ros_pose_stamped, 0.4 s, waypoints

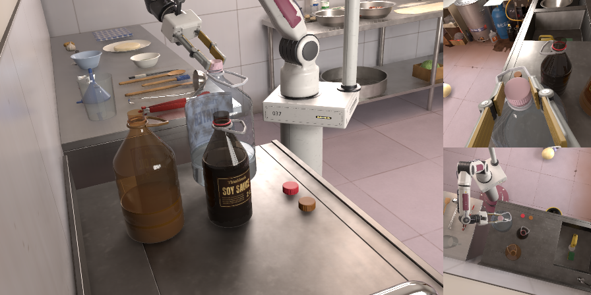R 547 -91 356, 34 77 -54, 92 -40 0, 42. Camera 1620 459 674, -80 -41 -44, -42 91 -8
pose: {position: {x: 0.5472, y: -0.0911, z: 0.3559}, orientation: {x: -0.733, y: -0.482, z: -0.403, w: 0.262}}
gripper: {position: 0.0422}

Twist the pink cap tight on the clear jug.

pose: {position: {x: 0.5458, y: -0.0897, z: 0.3518}, orientation: {x: -0.809, y: -0.345, z: -0.438, w: 0.189}}
gripper: {position: 0.0292}
